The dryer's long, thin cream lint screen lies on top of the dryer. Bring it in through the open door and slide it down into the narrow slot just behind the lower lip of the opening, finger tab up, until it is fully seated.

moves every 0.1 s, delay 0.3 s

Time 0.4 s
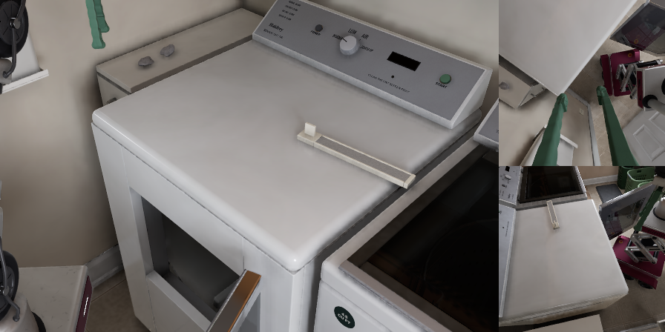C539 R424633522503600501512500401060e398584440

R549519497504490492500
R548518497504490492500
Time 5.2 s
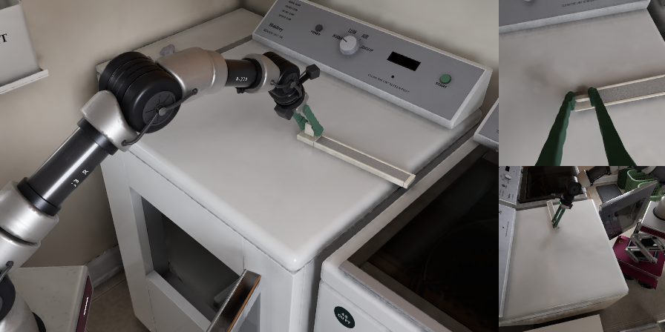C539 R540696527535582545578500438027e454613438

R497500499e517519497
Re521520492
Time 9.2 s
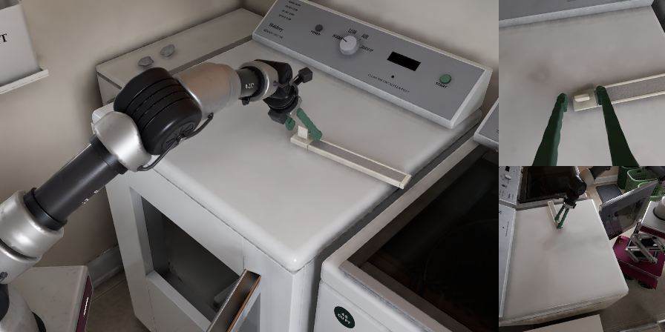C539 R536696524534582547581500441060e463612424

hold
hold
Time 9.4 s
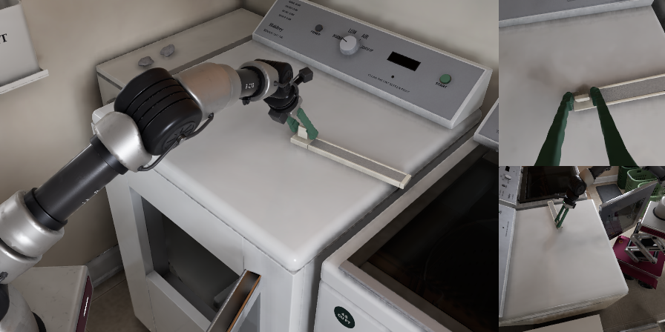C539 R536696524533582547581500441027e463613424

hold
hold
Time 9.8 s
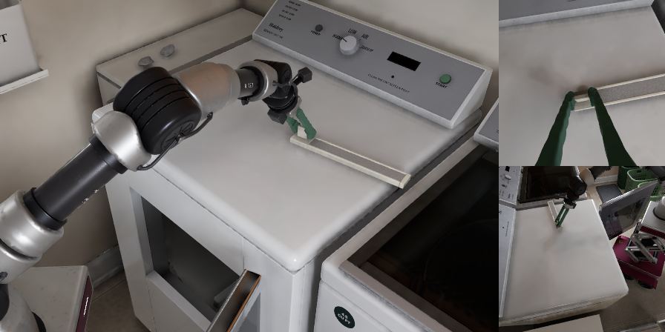C539 R535696525534582547581500441027e463612425

R497492498
R494485497
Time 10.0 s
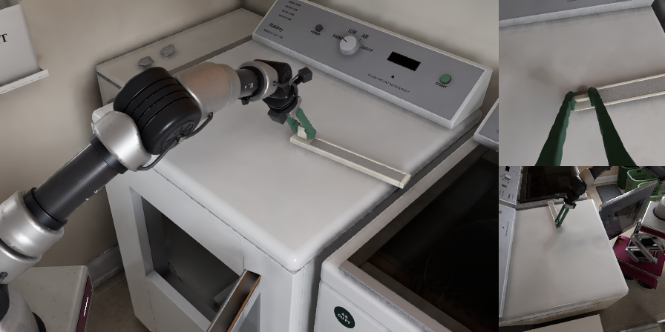C539 R535696525534582547581500441027e463612425

R491479495
R489477494
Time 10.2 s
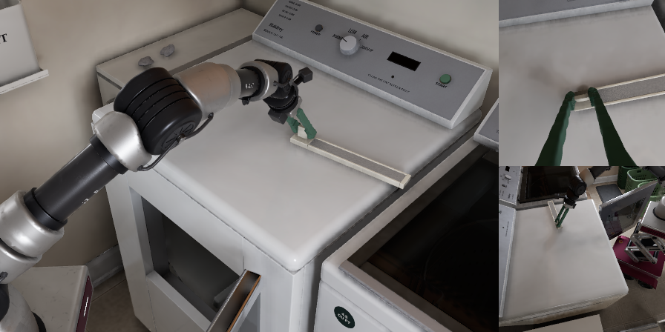C539 R536695524533582547581500441027e463612424

R486478494
R482481494
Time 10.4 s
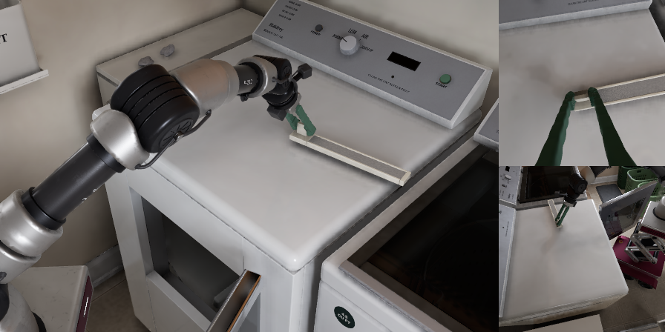C539 R535692523533582547581500441027e462611423

R474486493499501500500
R467491493
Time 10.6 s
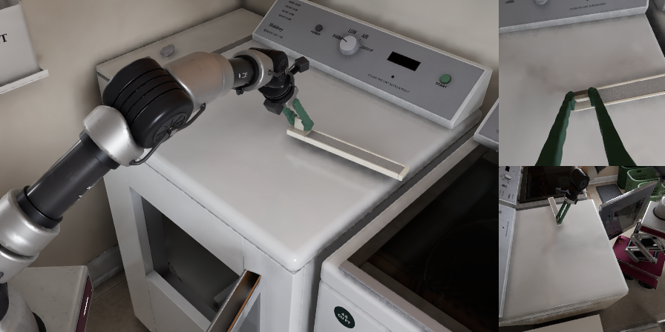C539 R532686522534582547581500441027e459605421

R461495495500501500500e491489496
R462497495500502500500e491491498
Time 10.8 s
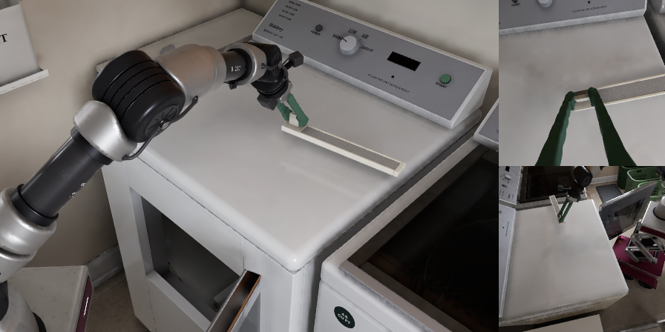C539 R527683520534582546581500441027e455600419

R467499495e493495500
R474499497499501500500e499500501
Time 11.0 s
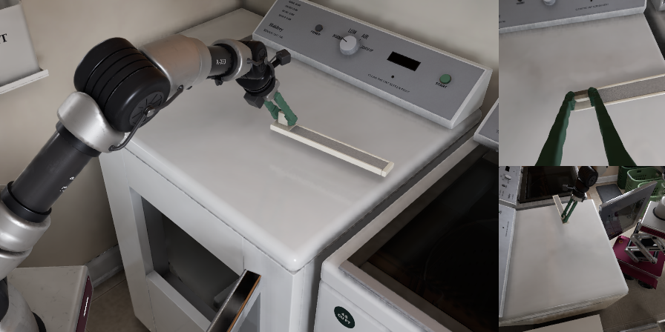C539 R519682519534582546580500440027e450595418

R486500498e506505501
hold
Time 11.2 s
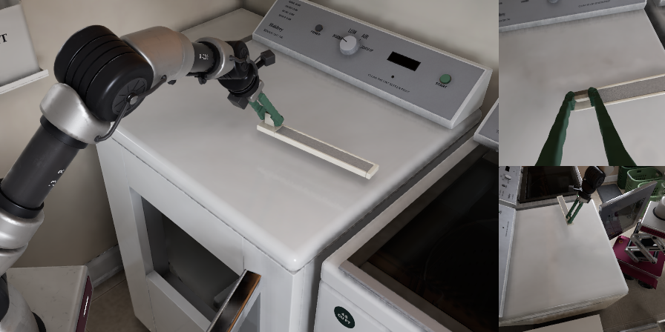C539 R512682518535581546579500439027e445591417

R498500500
R498499500
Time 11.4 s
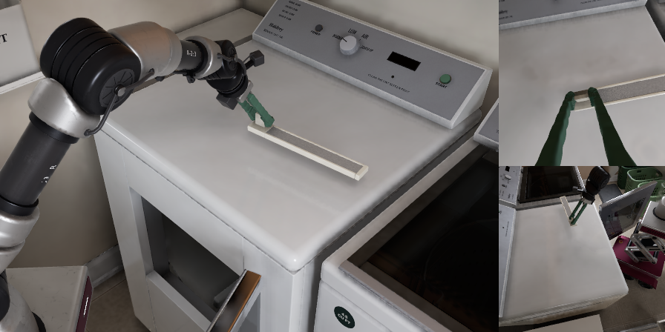C539 R509682517535582545579500438027e442589417

R495498500
R484499498
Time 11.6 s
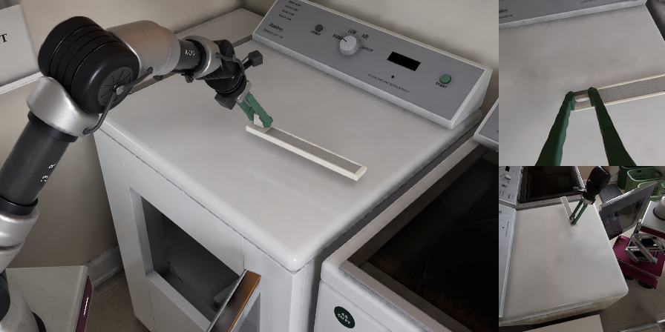C539 R509682517535582545579500439027e443589417

R470499496500501499500
R456498494500502499500
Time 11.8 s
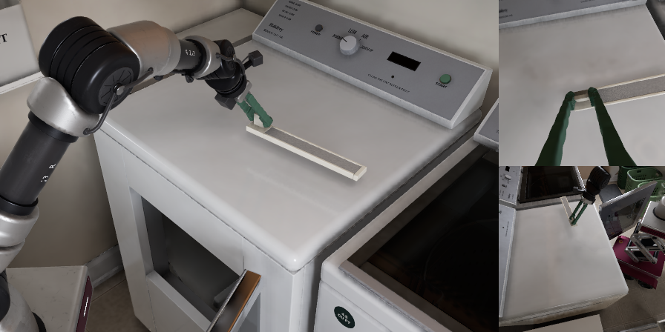C539 R508682517535582545579500439027e443589417

R448498494499502500500
R445499493499503500500
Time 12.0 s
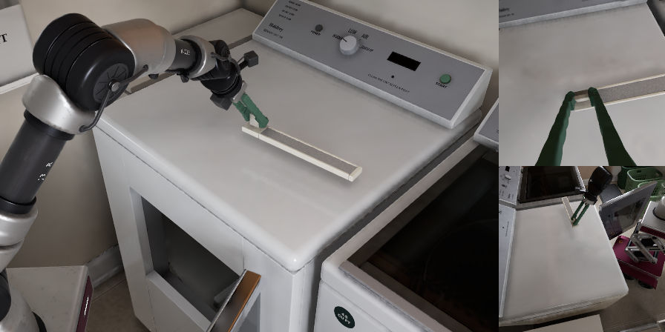C539 R503682516536582546579500438027e438586417

R444500492499503500500
R443500492499502500500
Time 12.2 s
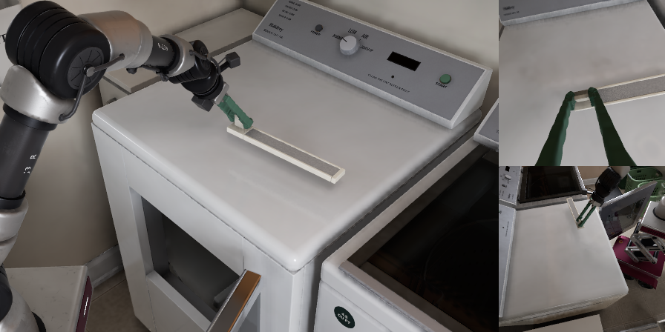C539 R494681515536581545578500437027e433583417

R443499493499502500500
R443500493499502500500
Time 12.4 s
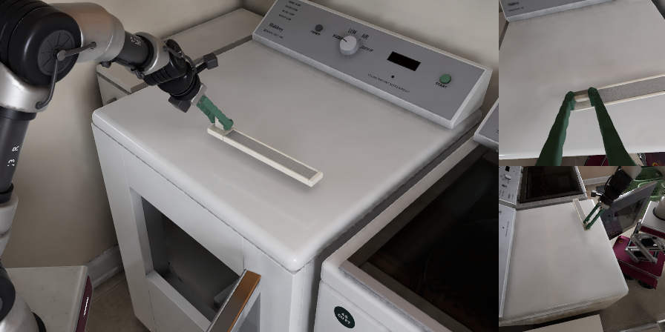C539 R480681512538581544576500435027e419577417

R444501493499502500500
R443501492499503500500
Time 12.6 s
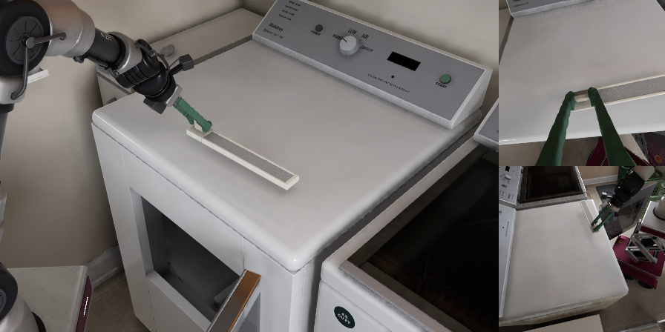C539 R468680511538581544575500434027e410574416

R444501492499503500500
R445505492499502500500
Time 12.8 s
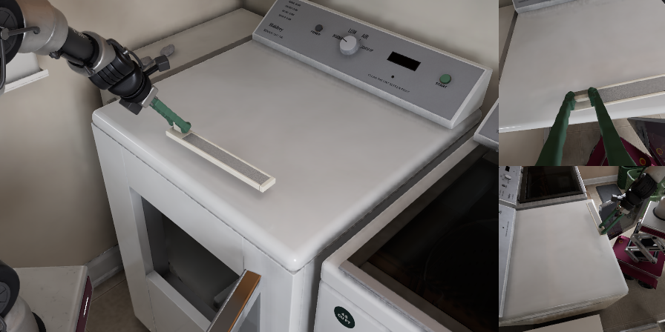C539 R459680509539581543574500433027e407573415

R447513492499502501500
R459528494500502501500e503505517
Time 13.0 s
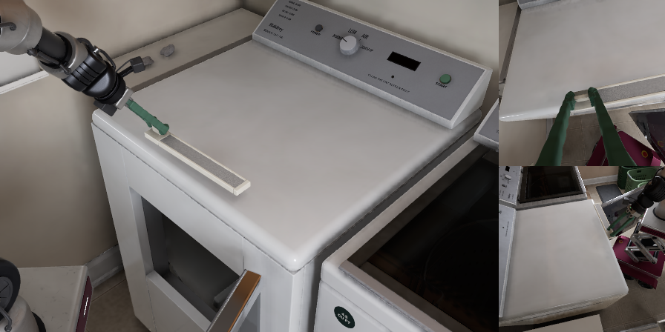C539 R447680507540581542573499431027e400572413

R471543497e509510531
R486552499e512516541
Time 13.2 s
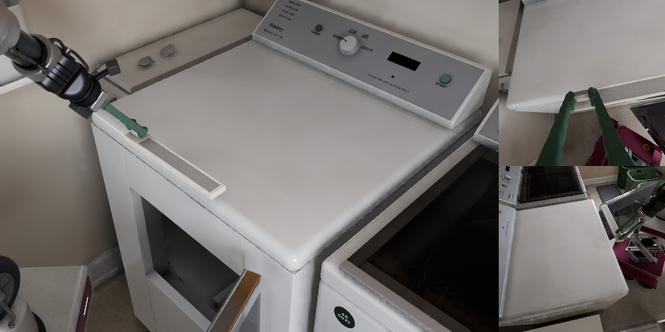C539 R433682505541581541572499430027e394571412

R494554499e515521545
R498554499e522525546
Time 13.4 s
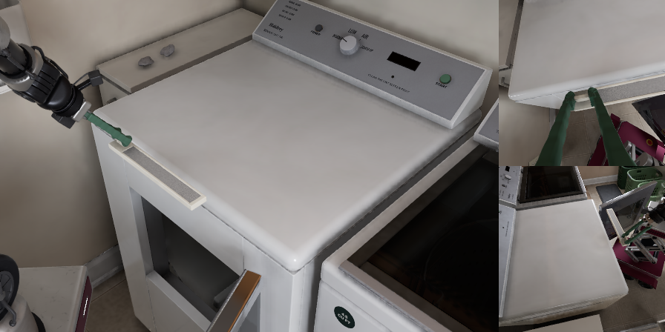C539 R427688504541581541571500429027e394571414

R499554500500501500500
R499554501
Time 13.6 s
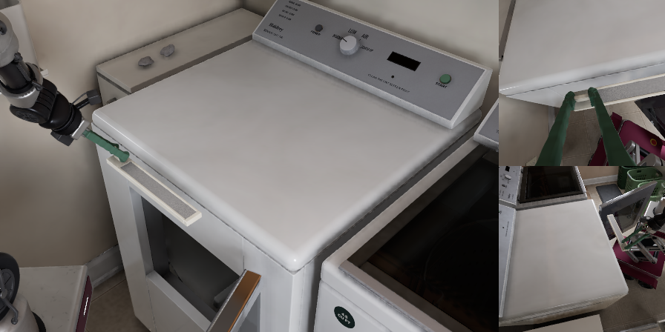C539 R425703504541582541571500430027e396577428

R499553501500500500500
R499553500
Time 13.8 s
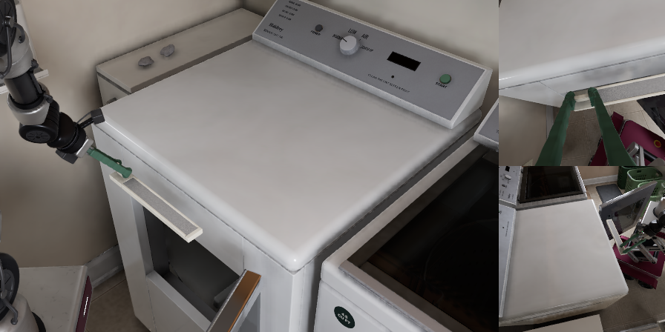C539 R425715504541582540571500429027e400583439

R499553501
R499555501e548557533
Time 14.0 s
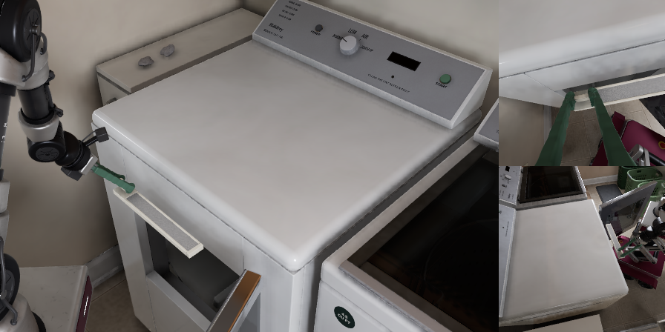C539 R425728504541582540570500429027e405591449

R499554500e560563524
R500553500500500500500e561568516
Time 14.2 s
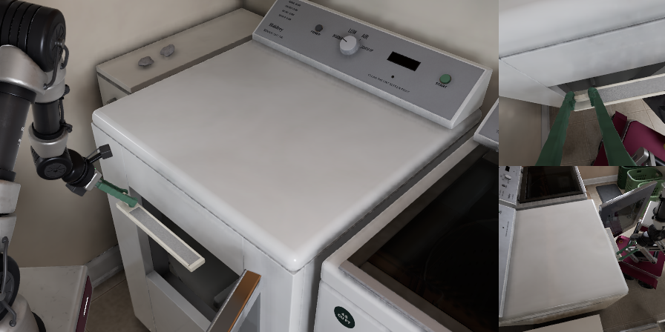C539 R425736504541582540570500429027e407596454

R500553500e558571509
R500554500e550571504
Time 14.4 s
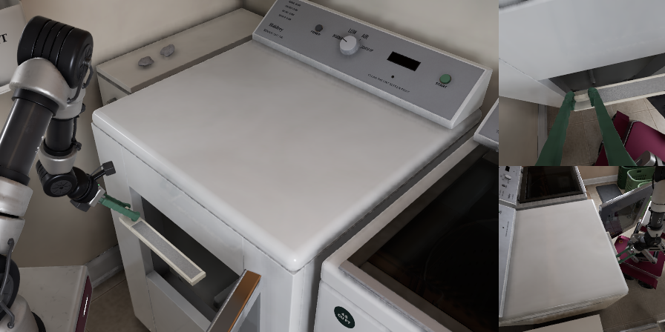C539 R425749504541582540570499429027e415608462

R500553500e542570499
R500554500e530566498
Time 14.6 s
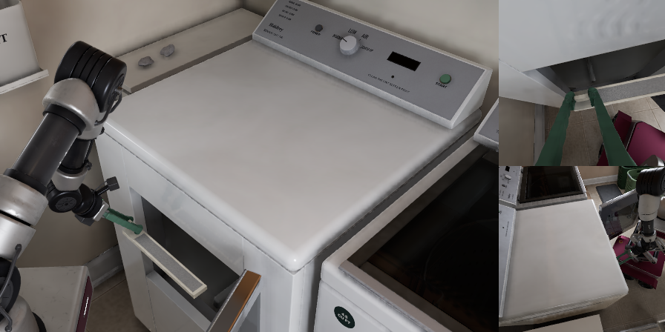C539 R425761504541582540570499429027e425623468

R500553500e515555500
R500553501
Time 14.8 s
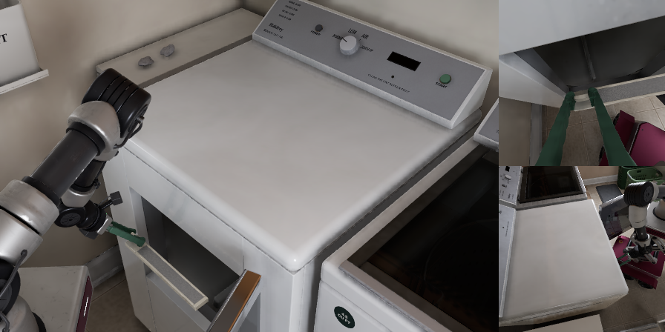C539 R425776504541582540570500429027e438647471

R501553502
R505554504
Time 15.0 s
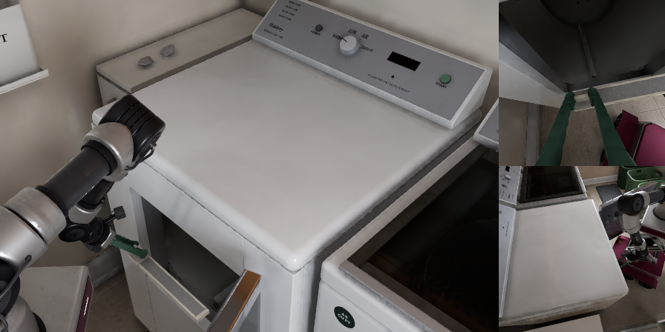C539 R425785504541582540570500429027e439654471

R507551507e502545494
R511548510e500539494
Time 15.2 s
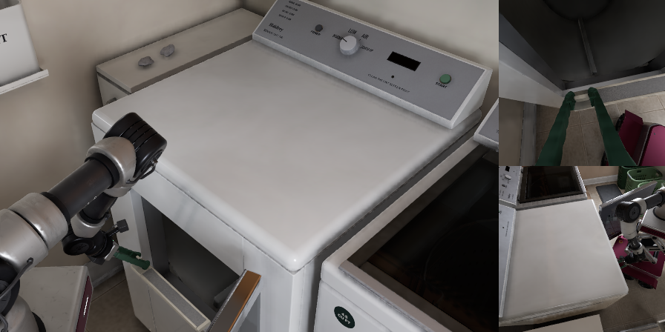C539 R426800504541582540570500429027e439671472

R514542515e500534493
R519533520
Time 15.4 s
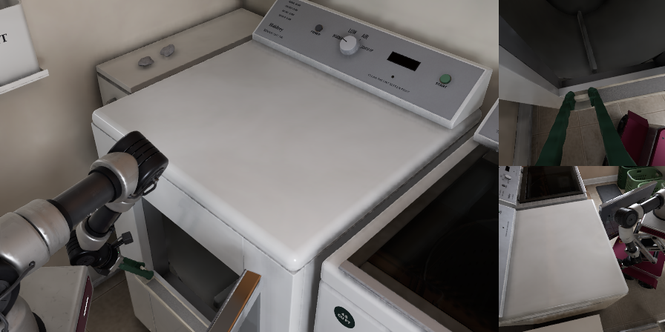C539 R427812506541582540570500429027e438681472

R524523524500499500500
R528513527
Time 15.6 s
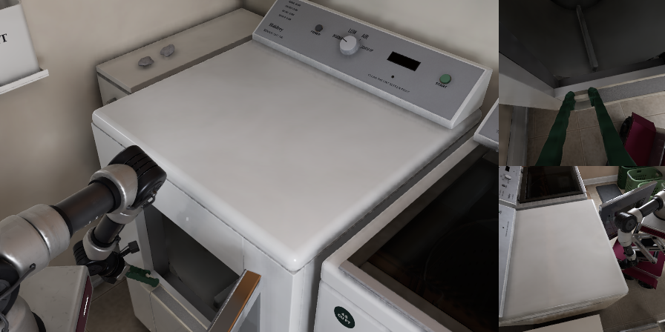C539 R431822509541582540570500429027e437689471

R530505529
R527505527
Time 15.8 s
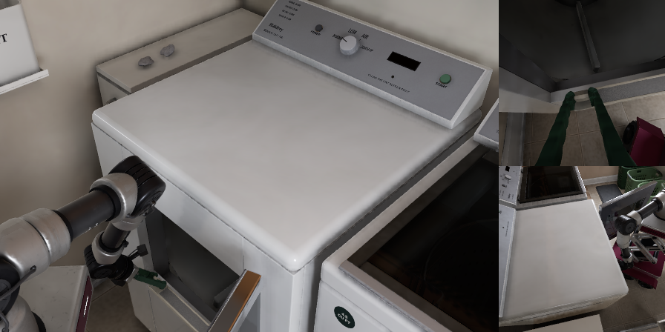C539 R436827514541582540570500429027e436693470

R522509523
R513514514e495518497
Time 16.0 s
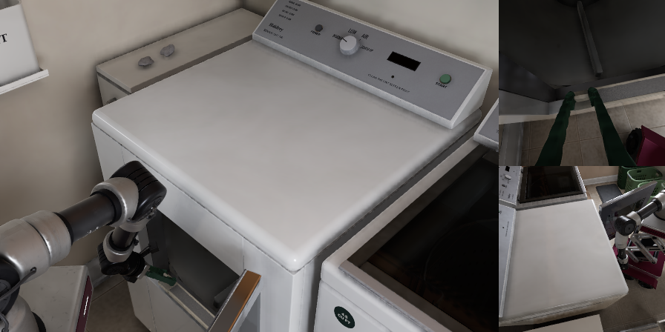C539 R443829521541582540570500429027e437695469

R505516506e490518499
R501510502e493513499
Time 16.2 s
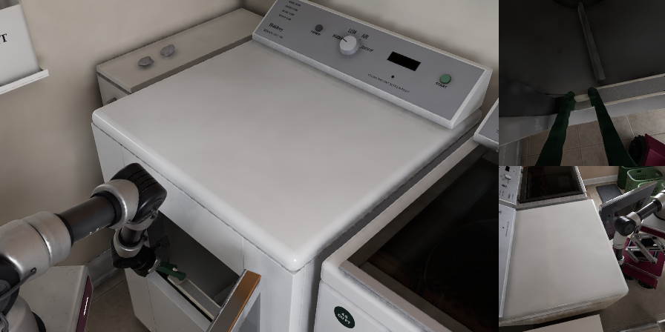C539 R447831525541582540571500429027e437696469

hold
R499499499
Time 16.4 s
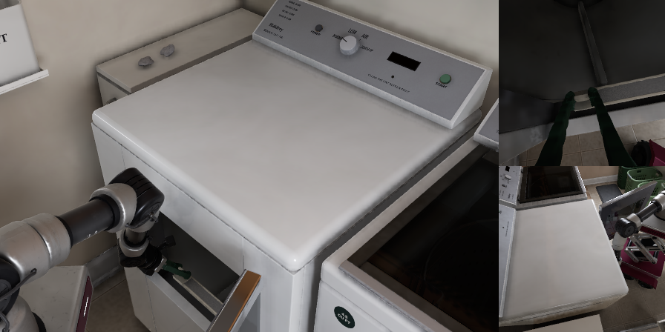C539 R449836528541582540571500429027e434701469

hold
hold
